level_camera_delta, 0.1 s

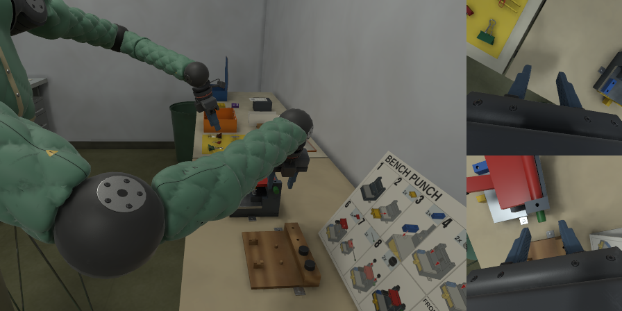R 149 430 774, -3 94 34, 100 0 8, 48. L -58 385 1145, 31 94 14, 41 0 -91, 44. Base. Camera 1349, 1 41 91, 100 -3 0

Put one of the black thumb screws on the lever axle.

R512500455488504500500 B500500500
